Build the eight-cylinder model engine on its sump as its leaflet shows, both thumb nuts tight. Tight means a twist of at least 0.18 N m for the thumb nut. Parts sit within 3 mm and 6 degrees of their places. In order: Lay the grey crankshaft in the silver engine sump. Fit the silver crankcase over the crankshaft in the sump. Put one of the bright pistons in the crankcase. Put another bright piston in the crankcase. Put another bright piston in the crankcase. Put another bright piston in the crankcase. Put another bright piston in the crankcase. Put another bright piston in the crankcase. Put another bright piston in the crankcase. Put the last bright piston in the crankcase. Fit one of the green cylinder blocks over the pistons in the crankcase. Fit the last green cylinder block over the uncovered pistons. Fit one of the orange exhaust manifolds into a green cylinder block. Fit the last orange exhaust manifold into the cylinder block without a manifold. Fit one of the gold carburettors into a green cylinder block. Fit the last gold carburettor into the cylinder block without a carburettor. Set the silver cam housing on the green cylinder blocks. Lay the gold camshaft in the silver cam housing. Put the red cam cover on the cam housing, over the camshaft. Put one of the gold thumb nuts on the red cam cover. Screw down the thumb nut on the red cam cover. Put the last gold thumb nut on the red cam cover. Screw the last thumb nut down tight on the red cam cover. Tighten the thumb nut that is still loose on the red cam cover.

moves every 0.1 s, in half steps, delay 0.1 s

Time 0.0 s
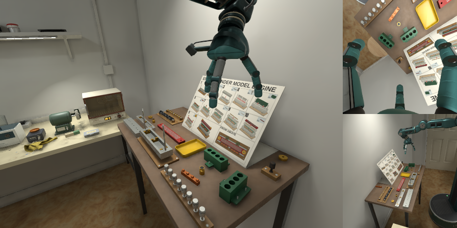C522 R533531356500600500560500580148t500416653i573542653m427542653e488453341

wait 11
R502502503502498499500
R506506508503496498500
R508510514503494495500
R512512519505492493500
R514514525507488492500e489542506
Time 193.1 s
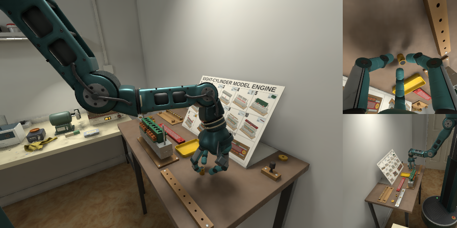C522 R519593355478596515421474556031t500476653i520512652m480512652e454521343

hold
hold
hold
Rt500503500i498499500m502499500
R501500502500502500500t500506500i496498500m504498500
Ri496498500m504498500
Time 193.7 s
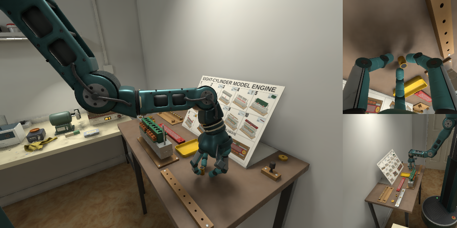C522 R519594355479597515422475557030t500476653i520512652m480512652e454521343

R500500500t500506500i496497500m504497500
Rt500505500i496497500m504497500
Ri496497500m504497500
Rt500503498i496498498m504498498
Rt500505497i493496496m507496496
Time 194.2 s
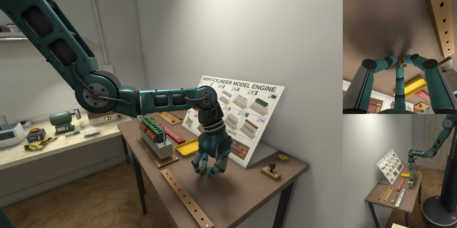C522 R519594355479597515422475557016t500485653i515508653m485508653e454521343

Rt500501500i498499499m502499499
Rt500499501i498499500m502499500
Ri498499501
Ri497498500m503498500
Rm504498500
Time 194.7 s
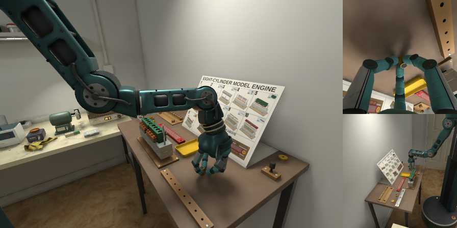C522 R519594355479597515422475557014t500487652i514508653m486508653e454521343

Rm502499499
Rt500503499i493496497m506496497
Rt500506497i489494494m510494494
Rt500508497i487493493m512493493
Rt500505497i488493493
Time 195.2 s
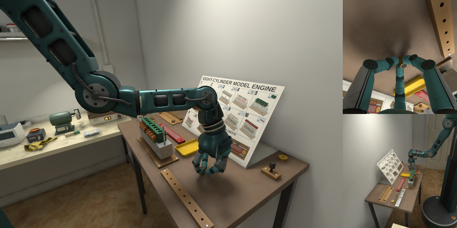C522 R519594355479597515422475557010t500489651i512507653m487507653e454521343

hold
hold
hold
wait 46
R500480500
R499462503500498500500
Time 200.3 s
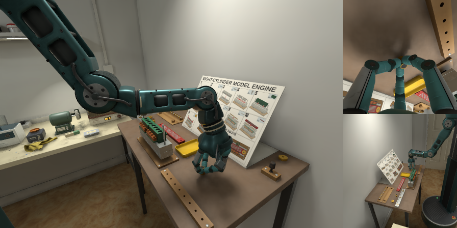C522 R519594355479597515422474557006t500494648i512507653m488507652e454521343

R491450515500490500500
R477446529500478500500
R461438547501464502500
R450432562501452502500
R444428573501446502500
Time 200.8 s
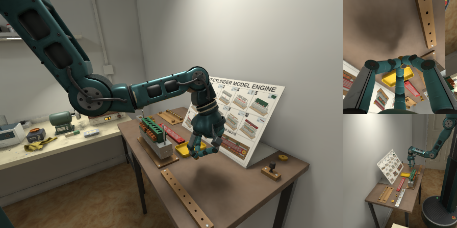C522 R514580362477597511413475542006t500494648i512507653m488507652e449523344

R443428576500442500500
R441430577501440502500
R437436578501440502500
R438450580501440502500
R439466578501442502500
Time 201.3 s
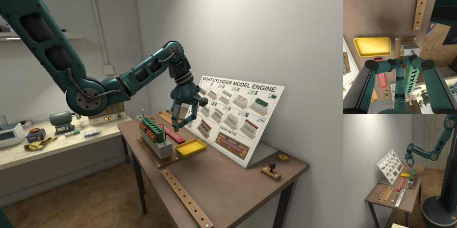C522 R498563381475597498403475493006t500494648i512507653m488507652e443524348

R450494567501450502500
R461520551501462502500
R476538530501478502500
R488542514501490502500
R496528502
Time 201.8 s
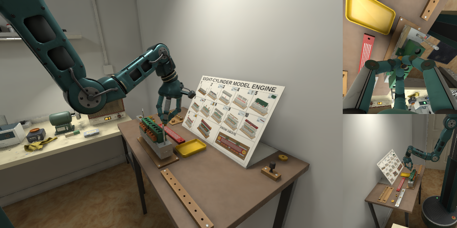C522 R488565394477597489412474461006t500494648i512507653m488507652e439525352

R500510500
hold
hold
R500500500
hold
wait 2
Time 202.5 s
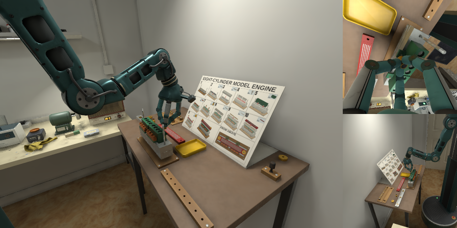C522 R488568394476597489412474460006t500494648i512507653m488507652e438525351

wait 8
R497502499498496501500
R495504498498494501500
R493506499496492502500
R495506498496494502500
R495506498496496502500
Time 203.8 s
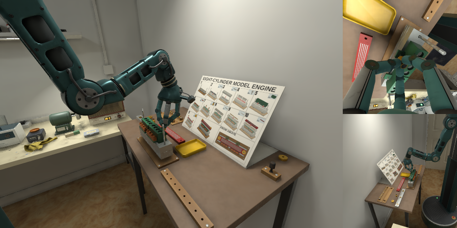C522 R487569394476596487414473457006t500494648i512507653m488507652e438525351

R497508499
R498508501
R500508500
R500506500
hold
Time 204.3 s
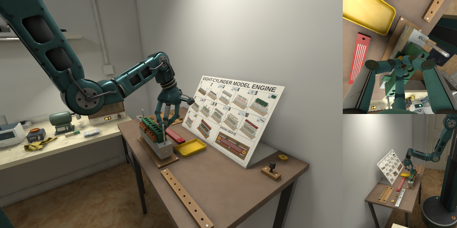C522 R487570393476596485414472457006t500494648i512507653m488507652e438525351

hold
R500500500
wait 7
Rt500499501i490494494m510494494
R503500501t500493503i496498497m504498497
R503500503t500487504i504502499m497502499
R505500502t500486503i507504500m494504500
Ri507504501m494504501
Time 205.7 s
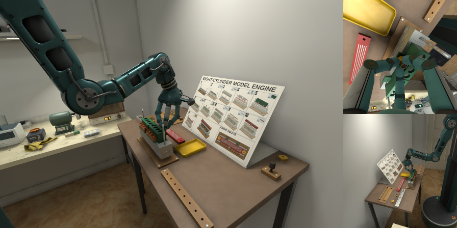C522 R487571394476596485414472457012t500488651i513507652m487508652e438525351

Ri505503501
Ri502501500m498501500
hold
R500498500
R500484500
R499468503500502500500
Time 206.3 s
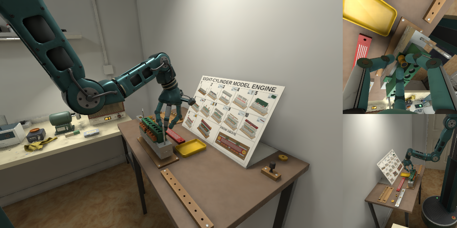C522 R487571394476596485414472457027t500479652i519511652m481511652e438525352

R492458516500514500500
R485456530499528503500
R476458547499544503500
R471462560500556504500
R469472561500558504500
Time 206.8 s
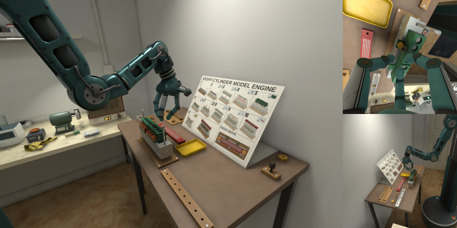C522 R485561399473596490408471473027t500479652i519511652m481511652e441523356

R472484553500552504500
R479498539500538504500
R487508525502524504500
R494508511501512502500
hold
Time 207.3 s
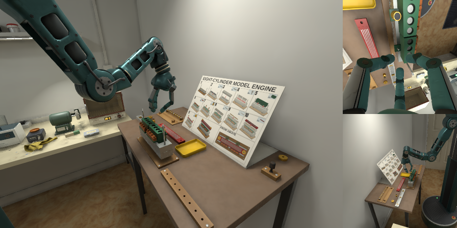C522 R478558412468595502406468510027t500479652i519511652m481511652e442521363

hold
hold
B505500500
B517500500
B532500500
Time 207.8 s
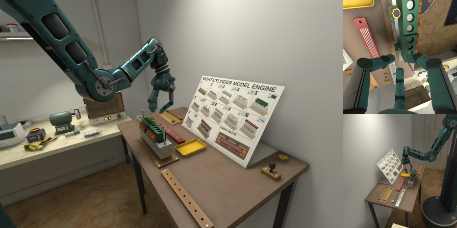C522 R478558413468595503406468512027t500479652i519511652m481511652e442521364

B540500500
B537500500
B523500500
hold
hold
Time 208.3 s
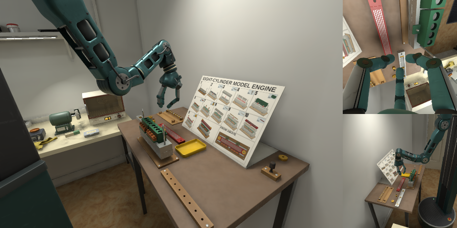C522 R486560430467594502406467512027t500479652i519511652m481511652e449521379

hold
hold
hold
hold
hold
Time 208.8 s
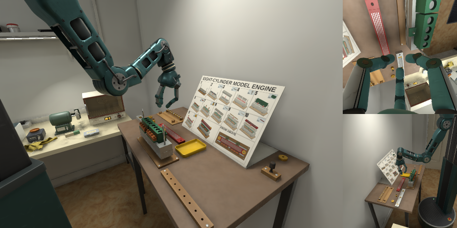C522 R484558427468595503406468512027t500479652i519511652m481511652e448521378

hold
hold
hold
R496506512500510500500
R489514526501522502500
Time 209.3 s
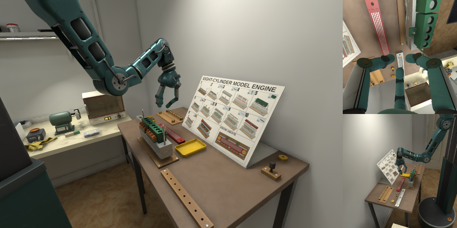C522 R484558427468595503406468512027t500479652i519511652m481511652e448521379

R480522541502536504500
R472526551502550504500
R464532563502562504500
R460540569504568505500
R459544574504572505500
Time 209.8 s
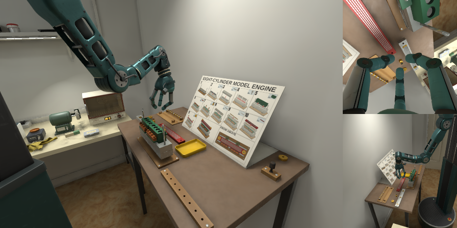C522 R478565440469594517420465548027t500479652i519511652m481511652e448519383

R460546575504574505500
R460550575505572502500
R461552573507570501500
R462552564507564501500
R469550554505554502500
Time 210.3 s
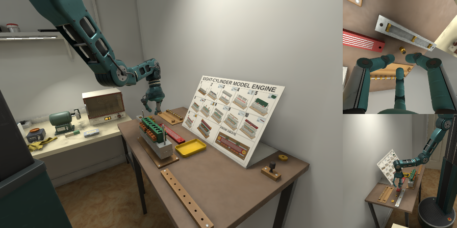C522 R468578459484592537464460584027t500479652i519511652m481511652e445516391

R479546539503538501500
R490538522503522501500
R498522510502510499500
R499508503
hold
